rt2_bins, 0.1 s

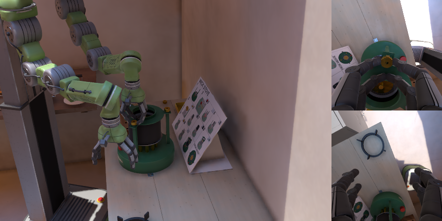R 551 -481 248, 0 0 -100, -100 -5 0, 119, tips 19 -67 146, 18 68 147, -18 67 147, -18 -68 147. L 523 -190 245, 0 0 -100, -100 -5 0, 18, tips 18 17 146, 18 -18 146, -18 -6 142, -18 5 142. Base. Camera 1011 -1473 1034, -23 84 -48, 97 25 -2

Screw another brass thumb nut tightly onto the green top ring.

0 128 128 128 128 128 128 14 128 128 128 128 128 128 128 128 128 128 128 128 130 128 128 127 128 108 248 128 128 128 128 128 128 128 128 128 128 128 128 128 128 128
